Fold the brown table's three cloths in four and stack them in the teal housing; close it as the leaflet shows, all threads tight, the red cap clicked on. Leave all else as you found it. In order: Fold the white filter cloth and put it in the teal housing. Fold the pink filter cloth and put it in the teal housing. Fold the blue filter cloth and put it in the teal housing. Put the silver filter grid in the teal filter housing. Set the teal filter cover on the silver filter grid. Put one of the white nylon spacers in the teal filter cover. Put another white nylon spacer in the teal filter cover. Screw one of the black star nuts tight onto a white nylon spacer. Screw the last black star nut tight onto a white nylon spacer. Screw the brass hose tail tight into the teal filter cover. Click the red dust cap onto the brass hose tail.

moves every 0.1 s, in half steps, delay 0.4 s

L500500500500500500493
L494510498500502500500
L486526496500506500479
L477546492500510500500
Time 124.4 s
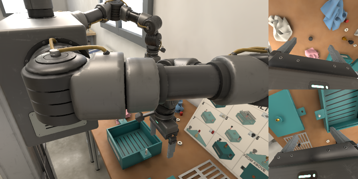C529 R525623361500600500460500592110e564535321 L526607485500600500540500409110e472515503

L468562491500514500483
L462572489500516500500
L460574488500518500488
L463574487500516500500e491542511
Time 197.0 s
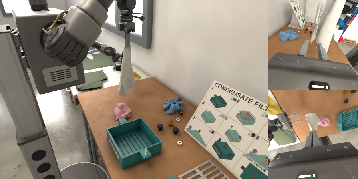C529 R490562486501600500540500408002e500471426 L490615510540517410409500459032e400569569

hold
hold
hold
hold
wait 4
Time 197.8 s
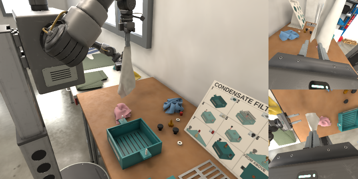C529 R490562486501600500540500408002e500471426 L490615510540517410409500459032e400569569

hold
hold
hold
hold
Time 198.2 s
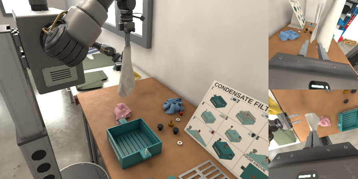C529 R490562486501600500540500408002e500471426 L490615510540517410409500459032e400569569

hold
L502502494
L506504487
L510504478
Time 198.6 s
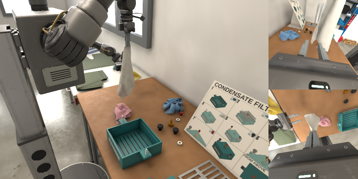C529 R490562486501600500540500408002e500471426 L490615510540517410409500459032e400569569

L512504474
L512506472
L512506472501502498500
L513506473
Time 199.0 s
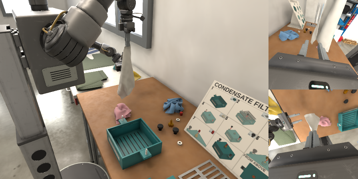C529 R490562487501600500540500408002e500471426 L490615509540517410409500459032e401569569

L512506474
L510504478
L507502486
L504500493
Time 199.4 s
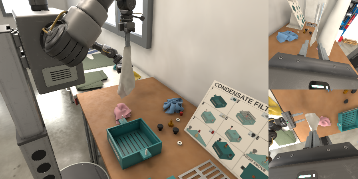C529 R490562486501600500540500408002e500471426 L493617503540517410408500460032e404571567

hold
hold
hold
L500500500500500500468
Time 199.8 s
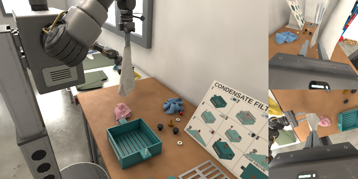C529 R490562486501600500540500408002e500471426 L495617499539518410408501460032e406573565

hold
hold
hold
hold
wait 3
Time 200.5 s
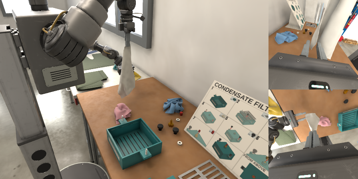C529 R490562486501600500540500408002e500471426 L495617499539518410408501460017e406573565

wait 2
R503502499503492502500 L496498509505500503500e499482509
R504506501506486502500 L492496519511500505500e495468516
R507510500509478504500 L489494531517500507500e493456522
R507512500512472503500 L487492537522500510500
R508512498514470504500 L487490542524500511500
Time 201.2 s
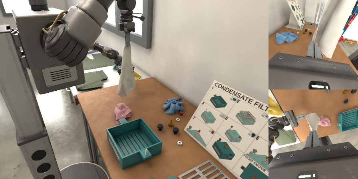C529 R490562486501600500540500408002e500471426 L495617499539518410408501460002e406573565

R507512500514470504500 L487490542524500511500
R507512500512470503500 L486488539524500511500
R509512501513470502500 L486486539526500512500
R509514501516470501500 L487484537526500512500
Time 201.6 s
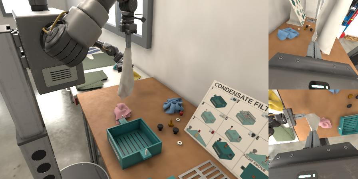C529 R491564487498600506552506415002e503472423 L493616505539529412408500460002e405565569

R509514501516470501500 L487482537526500512500
R510512499514470500500 L487482534527502510500
R509512501516470498500 L488480533527502510500
R509512501516470498500 L489480531526500512500
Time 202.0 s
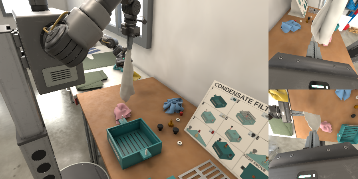C529 R493566487494599514568514428002e509474418 L490614513536546419409500459002e404555573

R507514500516470498500e522510478 L489476531526500512500
R507512500517472497500 L488476528524500511500
R507514500517472497500 L490476527524500511500
R510514499517472497500 L490474527526500512500
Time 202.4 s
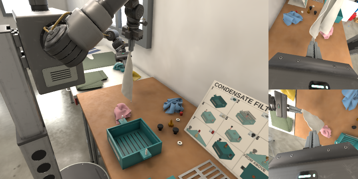C529 R495569487490597523582521446002e514476414 L488611520532562428408501460002e404544575

R510514499518472495500 L491472525527500510500
R509512501518472495500 L492472523526500512500
R507512500518472495500 L491472521526500512500
R509512501519472493500 L491470521526502512500e524444485
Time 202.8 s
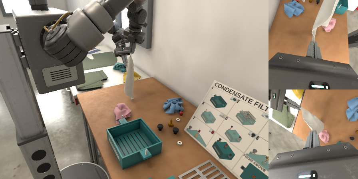C529 R496572487487594531591524466002e519479410 L485606526527575440409500459002e406534575

R510514499519472493500 L491470521526500512500e523446484
R509514501519474493500 L493470517526500512500e525446480
R509512501519474493500 L495468516524500511500
R509512501520474492500 L493466514526500512500
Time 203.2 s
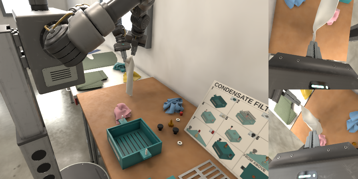C529 R498575488483591539596523488002e523483405 L483600531520587454409500459002e409525573

R508514498518474490500e517520482 L494466513526500512500
R507514500519474489500 L495466511526500512500
R507512500519476489500 L494466508524500511500
R509512501518478490500 L496466507524500511500e529446464
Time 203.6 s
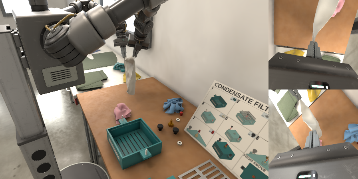C529 R500577488479586547598519509002e528488401 L482594535513594470409500460002e414514570

R507510500517480492500 L497470505521500509500e526442460
R504508501514484493500 L497476505517500507500
R503506499511488495500 L498482503513500506500
R502502501505494496500 L498490503
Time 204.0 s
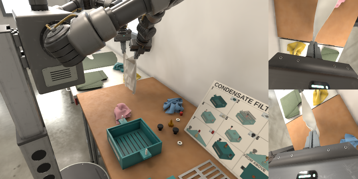C529 R502580488476580555595508530002e532494396 L481587537505599489409500459002e421502562

hold
R499500502
L500500500
hold
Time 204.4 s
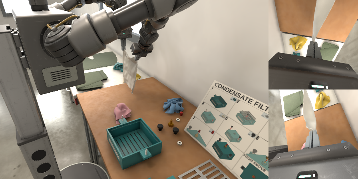C529 R503582488474577559592501540002e534497394 L480582538501600499409500459002e424496558

hold
hold
hold
L498500499
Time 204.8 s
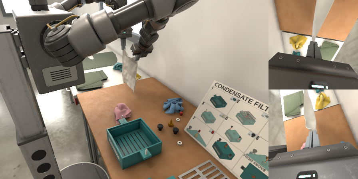C529 R503582488474576559591500540002e534497394 L480582539500600500409500459002e424495557

hold
hold
hold
hold
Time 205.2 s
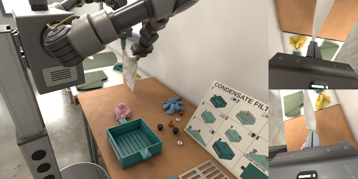C529 R503582488474576559591500540002e534497394 L480582538500600500409500459002e424495557

hold
hold
hold
hold
